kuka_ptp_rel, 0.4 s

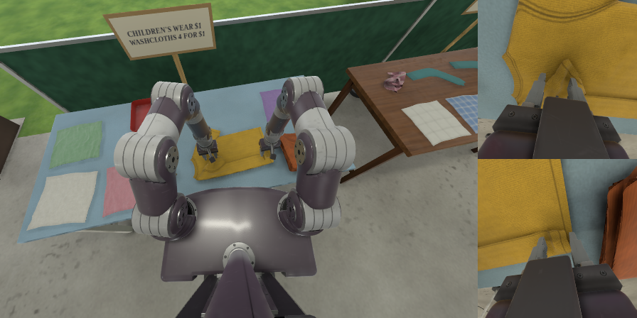R joints -4 38 43 88 -1 10 -6, 408 -166 42, 1 0 -100, 18 -98 0, 46. L joints -9 36 47 87 0 10 20, 394 138 41, 0 0 -100, 18 -98 0, 46. Torso joints 747. Base. Camera 2 -2 841, 42 -1 -91, -3 -100 0

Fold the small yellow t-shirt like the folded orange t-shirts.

R: PTP_REL {A1 -0.01, A2 -0.16, A3 -0.12, A4 0.06, A5 -0.01, A6 0.23, A7 -0.24}
L: PTP_REL {A1 0.03, A2 -0.18, A3 -0.10, A4 0.11, A5 0.02, A6 0.17, A7 -0.30}
